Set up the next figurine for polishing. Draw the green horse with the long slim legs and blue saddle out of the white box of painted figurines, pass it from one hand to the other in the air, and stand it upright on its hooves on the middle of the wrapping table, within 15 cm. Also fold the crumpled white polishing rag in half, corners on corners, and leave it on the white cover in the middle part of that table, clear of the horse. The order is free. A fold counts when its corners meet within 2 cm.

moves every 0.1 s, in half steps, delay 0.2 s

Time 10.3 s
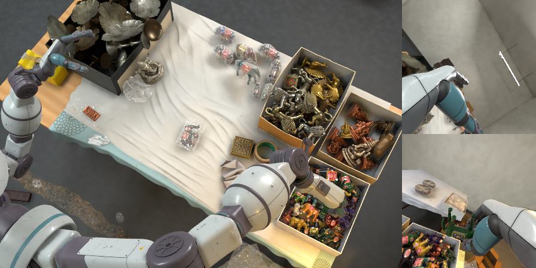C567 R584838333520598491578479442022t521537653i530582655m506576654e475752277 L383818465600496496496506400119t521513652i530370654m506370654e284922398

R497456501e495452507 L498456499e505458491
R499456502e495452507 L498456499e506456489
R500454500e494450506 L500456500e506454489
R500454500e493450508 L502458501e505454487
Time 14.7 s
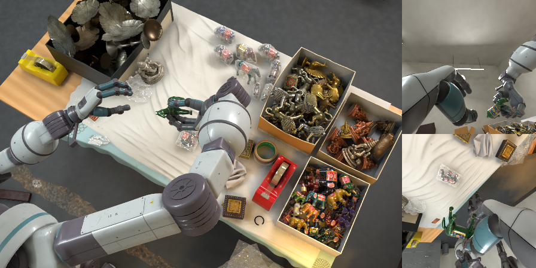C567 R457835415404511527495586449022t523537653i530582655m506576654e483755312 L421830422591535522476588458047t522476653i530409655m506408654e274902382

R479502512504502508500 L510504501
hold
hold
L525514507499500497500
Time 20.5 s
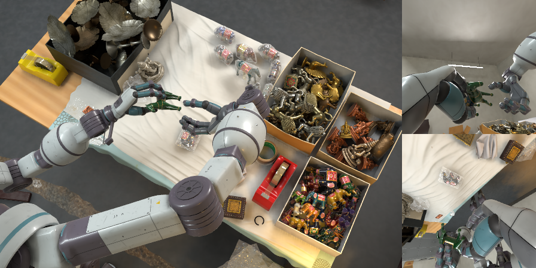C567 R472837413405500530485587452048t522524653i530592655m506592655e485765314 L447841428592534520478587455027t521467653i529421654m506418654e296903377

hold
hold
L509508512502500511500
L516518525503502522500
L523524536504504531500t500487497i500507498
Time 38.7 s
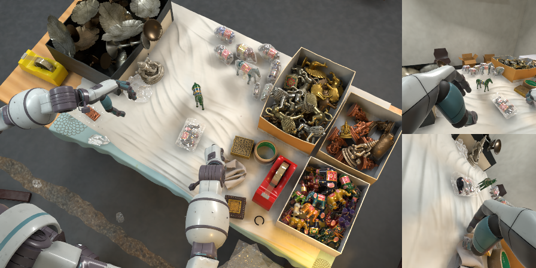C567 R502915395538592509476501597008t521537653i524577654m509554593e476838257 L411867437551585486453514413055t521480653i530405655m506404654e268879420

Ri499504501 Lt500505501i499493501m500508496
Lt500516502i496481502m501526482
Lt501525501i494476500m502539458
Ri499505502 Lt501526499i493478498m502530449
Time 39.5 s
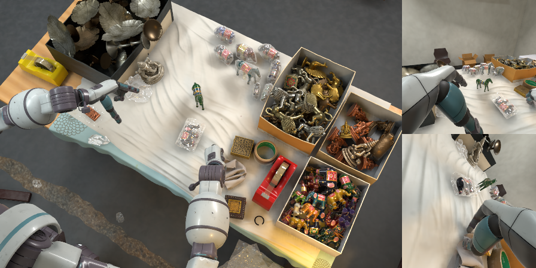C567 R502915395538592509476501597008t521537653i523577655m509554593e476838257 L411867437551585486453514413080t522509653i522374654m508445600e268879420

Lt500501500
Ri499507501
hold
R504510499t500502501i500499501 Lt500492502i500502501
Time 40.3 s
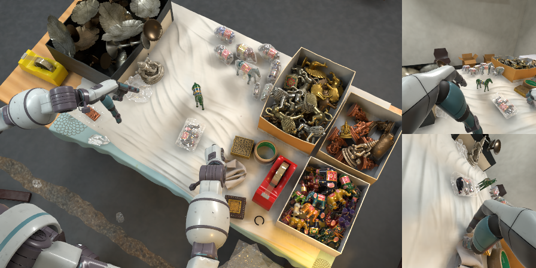C567 R503915395538592508476501597005t522539654i524576655m509554593e476838257 L411867437551585486453514413076t521506653i522375654m508446593e268879420

Rt500505500i501495500 Li500510500
Rt500505500i501493500 Lt500499498i500510500
Rt500506499i501493499 Lt500496500i500511500
Ri501493499 Lt500492500i500510500
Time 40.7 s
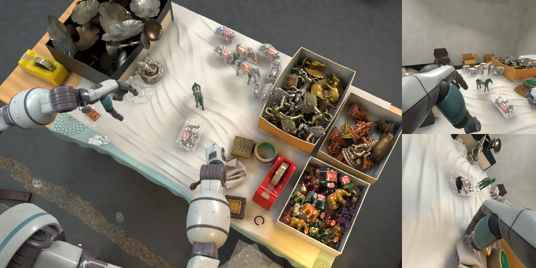C567 R503915396538592508476502597000t522545654i524571656m509554593e476838257 L411867437551585486453514413061t521498654i522387655m508446593e268879421

Rt500505500i501493498 Lt500490500i500510500
Rt500505498i501493498 Lt500490500i500510500
Rt501509497i502488496m500500496 Lt500490500i500511500
R501490498i502489497 Lt500490500i500505500
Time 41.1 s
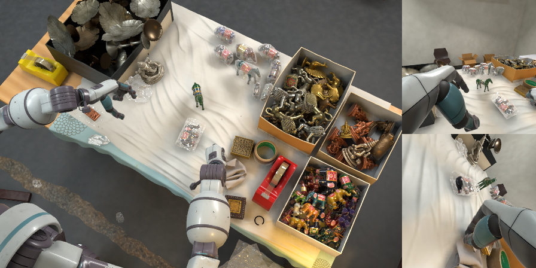C567 R503915396538592508476502597000t521547654i525566656m509554593e476838257 L412867437551585486453514413045t521489653i522401655m508446593e268879421

R501468498t500508498i501491497m500500496 Lt500490500i500505500
R500448500m500500496 Lt500501500
R500440500t500509497m500500496 Lt501499499i501507499m500500499
R499436497501502503500t501511497i501492498m500500496 Lt500500499i500501500m500500501
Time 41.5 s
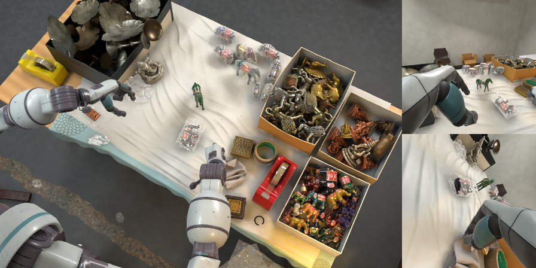C567 R503911395538592508476502597000t521546654i525563655m509554589e477837257 L412867437551585486453514413030t521478654i522409655m509446593e268879421

R499430496505504510500m500500496 Lt500495500m500500501
R498428495510506519500m500500496 L503502497498500499500t500495500m500500501
R498432495515510524500t501511497i502490497 L510502489496500499500
R498440495517512529500t501512496i502488496m500501497e506456472 L517504483495500496500i500504499m500500499
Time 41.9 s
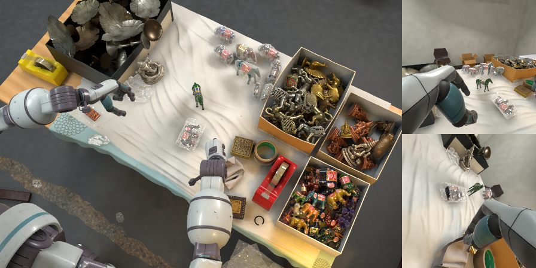C567 R503899395536593509477500597000t521546654i525564655m509555584e479830254 L412867437551585486453514413028t522477653i522412655m509446593e268879421

R500444494516514531500t501513496i502487495 L521506476493502495500t500498500i500500499m500499500
R500444494518514532500t501514496i502486495m500501498 L525510471491502495500
R498444493519514530500t502515495i503485495 L528508470492502493500i500498500
R498444493519514530500t502515495 L530508468492502493500e519514483
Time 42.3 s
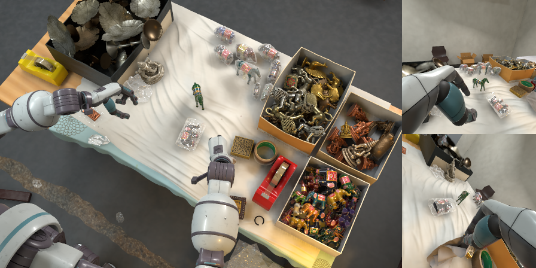C567 R501884394516597518488484598000t521547654i525564655m509556580e480821248 L415868433553583482452511413024t522473653i522413654m509446593e271881419

R496444494518514532500m500500499 L531508467492502493500m500501500
R495442496516514533500 L531510467490502492500
R491444497510516531500t502516495 L531510467489502494500
R481444500506516532500 L530508468491502495500
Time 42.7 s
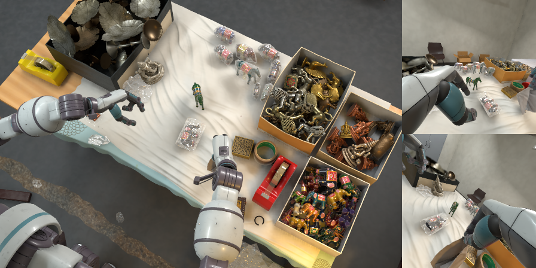C567 R500872393497595530503470595000t520547654i527560654m509556579e479813242 L422870426557579476452508413024t522473653i522411654m509445593e275884415

R476444502499518532500 L530508468492502493500
R469446504495518532500 L529510468490502492500
R466446505489516532500 L529508466490502492500e518514479
R464448506487516531500 L529508468492502493500
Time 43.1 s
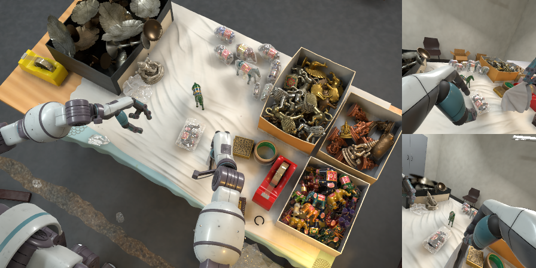C567 R495860393479592534522471593000t519547654i527560654m509556578e479806239 L428872419560574470450504413024t522473653i522411654m509446593e280888410

R463450508487516531500 L527508472492502493500
R466454507487516529500 L524508475491502495500
R468458506487514525500 L520506480493500495500
R477470505491510518500 L514504486
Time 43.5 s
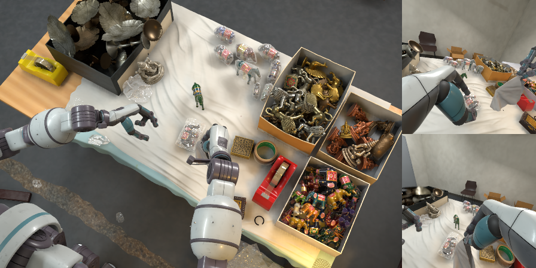C567 R486849394462588529538486591000t519547654i527560654m509556578e480804240 L434873412563569464449501414024t522473653i522411654m509446593e284891405

R489486502 L507502492499500497500
hold
hold
hold
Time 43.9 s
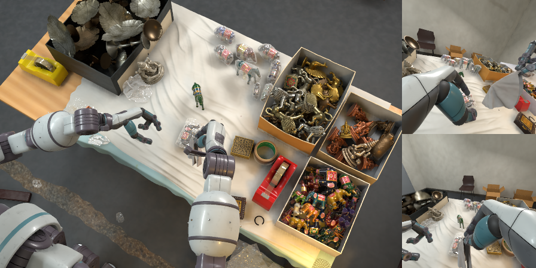C567 R482844394455585528545495589000t519547654i527560654m509556578e481805242 L437874409564567462449500414024t522473653i522411654m509446593e286892402

hold
hold
hold
hold
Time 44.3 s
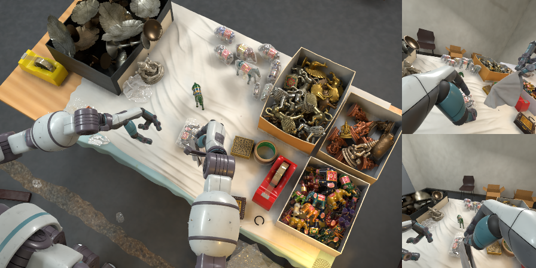C567 R482844394455585528544495589000t519547654i527560654m509556578e481805242 L437874409564567462449500414024t522473653i522411654m509446593e286892402

hold
hold
hold
hold
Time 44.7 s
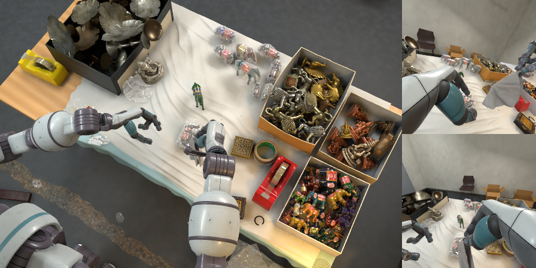C567 R482844394455585528544495590000t519547654i527560654m509556578e481805242 L437874409564567462449500414024t522473653i522411654m509446593e286892402

hold
hold
hold
hold
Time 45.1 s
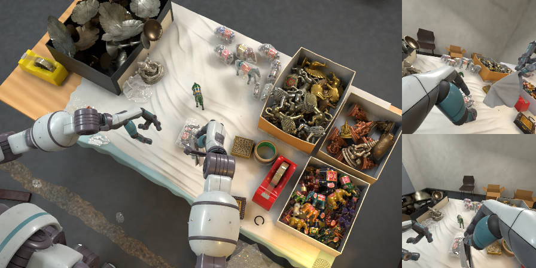C567 R482844394455585528544495590000t519547654i527560654m509556578e481805242 L437874409564567462449500414024t522473653i522411654m509446593e286892402

hold
hold
hold
hold
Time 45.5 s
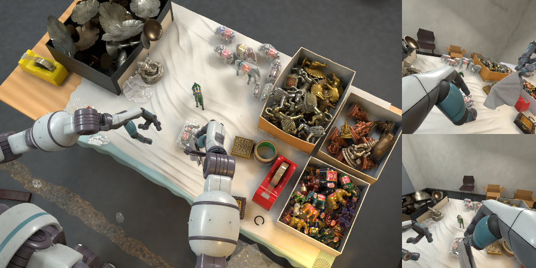C567 R482844394455585528544495590000t519547654i527560654m509556578e481805242 L437874409564567462449500414024t522473653i522411654m509446593e286892402

hold
hold
hold
hold
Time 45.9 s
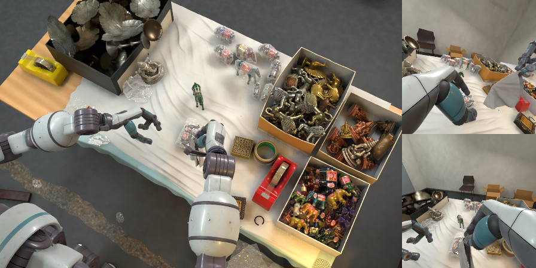C567 R482844394455585528544495590000t519547654i527560654m509556578e481805242 L437874409564567462449500414024t522473653i522411654m509446593e286892402

hold
hold
hold
hold
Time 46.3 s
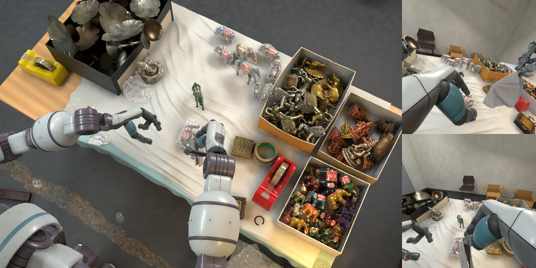C567 R482844394455585528544495590000t519547654i527560654m509556578e481805242 L437874409564567462449500414024t522473653i522411654m509446593e286892402

hold
hold
hold
hold
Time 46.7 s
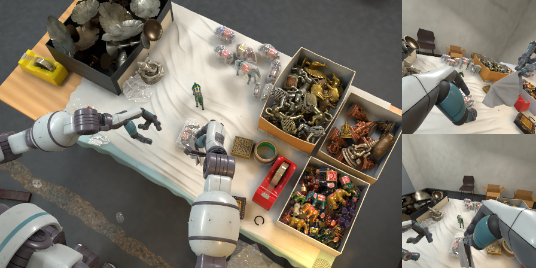C567 R482844394455585528544495590000t519547654i527560654m509556578e481805242 L437874409564567462449500414024t522473653i522411654m509446593e286892402

hold
hold
hold
hold
hold
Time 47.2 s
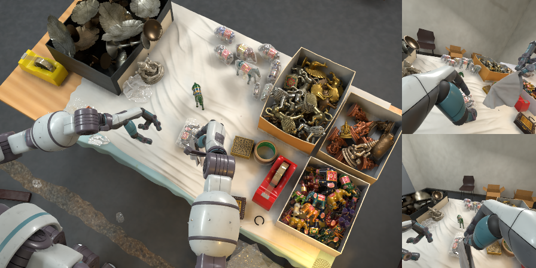C567 R482844394455585528544495590000t519547654i527560654m509556578e481805242 L437874409564567462449500414024t522473653i522411654m509446593e286892402

hold
hold
hold
R495500509497512503500 L498500499500492500500i500499500
R488502515494524504500 L497498501500484500500t499497500i500503500
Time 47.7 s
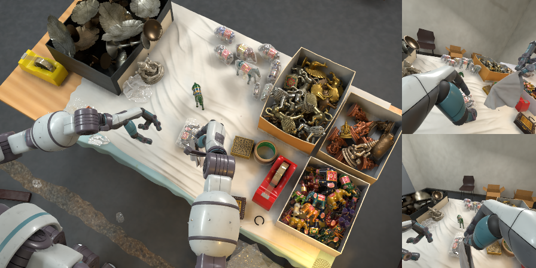C567 R482844394455585528544495590000t519547654i527560654m509556578e481805242 L437874409564567462449500414024t522473653i522411654m509446593e286892402

R482502521494530506500 L497496501501478498500t499496500
R479502524494534506500 L497494501499474497500t500496500e516520461
R477502528494538506500 L498498499499470497500t500496500i500504500e513512475
R479502529494538504500 L500496500501470498500t500497500e513502492
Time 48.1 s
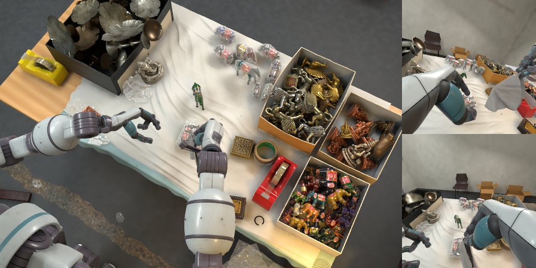C567 R480844397456584531556499583000t519547654i527560654m509556578e481807243 L437873410568566468457500409021t521470653i522413654m509446593e288895398

R479500529494538504500 L499494502501470498500i500503500e514498503
R478502526494538506500 L497496501501470498500m500500499e516496504
R475502527494538506500 L498496499501472498500t501495499i501505499m500500497
R475502527494536506500 L500494500501472498500t500499500i500501500m500499500e530512468
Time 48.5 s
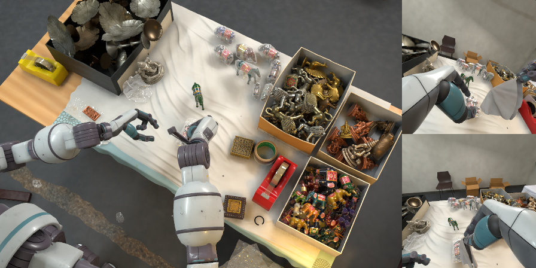C567 R476844403461583539576506565000t519547654i527559654m509556578e482813249 L436872411574565483478501403015t521467653i523416654m509446593e290896395

R477504528492536505500 L500496500499470497500t500498500i500502500
R477502528492536505500 L499498502501470498500t499502501i499498501m500500502
R475502527492538505500e501544581 L500498500500470500500t500499500i500501500e539510461
R475504527492538505500 L500496500500470500500t500501500i500499500
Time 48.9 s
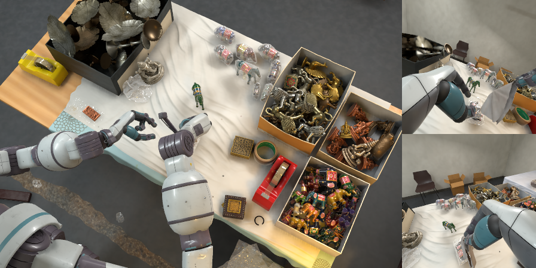C567 R471845409467583545590513542000t518547654i527559654m509556578e483824261 L436871412577563499498501400012t522464653i523419654m509445592e295898389

R475502529492536505500 L502496501501470498500t500501500
R475502529492536505500 L502496501501472498500
R478502526492532504500 L502498501500476500500
R480502520494526504500 L500498500498480499500e528500480
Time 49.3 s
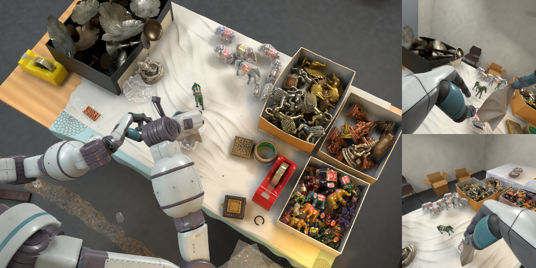C567 R467845415476584549597519516000t518547654i527559653m509556578e482833278 L436870412577562515519501402013t521465653i523418654m509446593e303900381

R487502512495516502500 L500498500500488500500
hold
hold
L501500498500500500500
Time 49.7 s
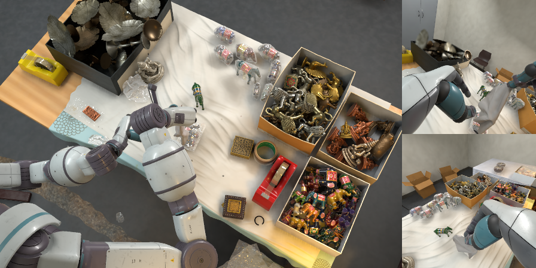C567 R464845419482584551597522496000t518547654i527559653m509556578e480838292 L436869413574562526533500406014t521466653i523418654m509446593e309900376

hold
hold
hold
hold
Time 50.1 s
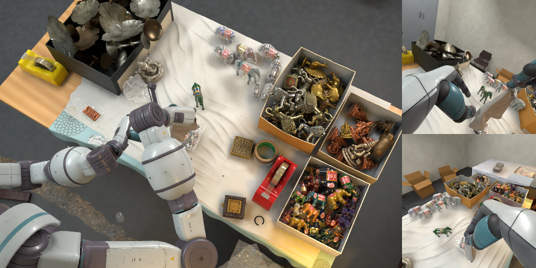C567 R464845419483585550597522496000t518547654i527559653m509556578e480838292 L436869413574562526533500406014t521466653i523418654m509446593e309900376

L500500500
hold
hold
hold
